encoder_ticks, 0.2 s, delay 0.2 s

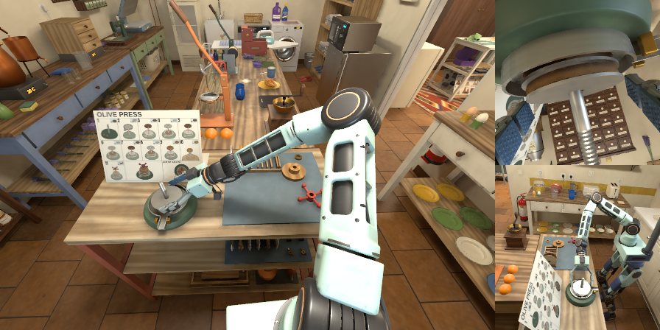R joints 25 62 54 113 56 16 43, 465 375 78, 5 86 -51, -100 6 1, 111. Torso joints 396. Base. Camera 2 128 656, 71 -6 -70, -9 -100 0
2333,2752,2665,3337,2689,2230,2541,111,396,0,0,2048

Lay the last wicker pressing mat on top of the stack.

2222,2487,2490,3333,2600,2373,2798,110,396,0,0,2048
